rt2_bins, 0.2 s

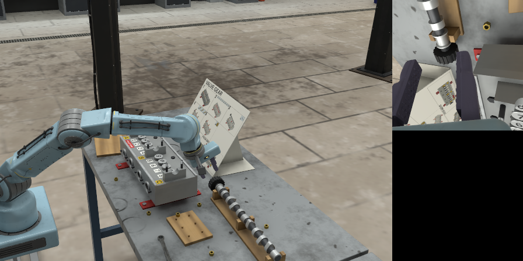R 642 -353 168, 36 -1 -93, -93 3 -36, 39. Base. Camera 71 -1447 922, 40 81 -43, 90 -44 1

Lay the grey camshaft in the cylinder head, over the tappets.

0 145 101 99 128 109 127 118 128 128 128
